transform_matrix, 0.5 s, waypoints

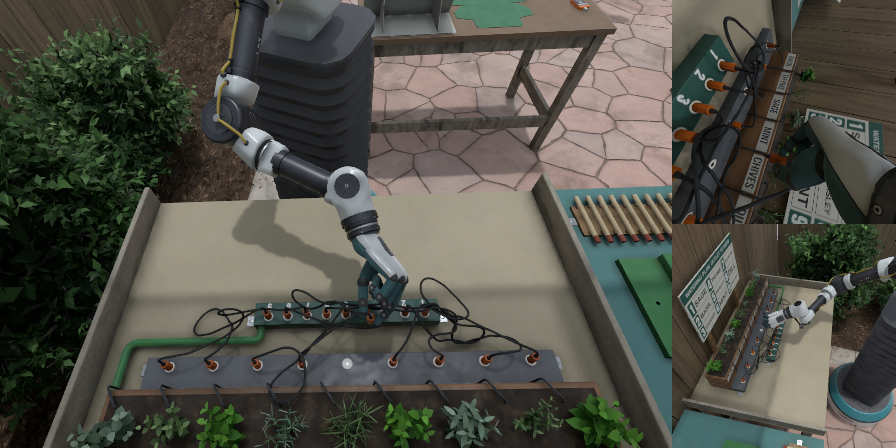R 437 -668 170, 2 -84 -54, 100 0 4, 3, tips 16 34 124, 16 59 126, 6 44 65, -10 42 57, -21 41 52. Base. Camera 490 -871 758, -27 50 -83, 91 42 -4
matrix: 0.029 0.999 0.021 0.437 0.540 0.002 -0.841 -0.668 -0.841 0.036 -0.540 0.170; gripper: 0.003; thumb: 0.016 0.034 0.124; index: 0.016 0.059 0.126; middle: 0.006 0.044 0.065; ring: -0.010 0.042 0.057; little: -0.021 0.041 0.052
base: 0.000 0.000 0.000

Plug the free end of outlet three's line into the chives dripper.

matrix: 0.163 0.982 -0.097 0.423 0.493 -0.166 -0.854 -0.725 -0.855 0.091 -0.511 0.113; gripper: 0.000; thumb: 0.016 0.048 0.120; index: 0.018 0.045 0.121; middle: 0.006 0.045 0.063; ring: -0.010 0.043 0.057; little: -0.021 0.042 0.051
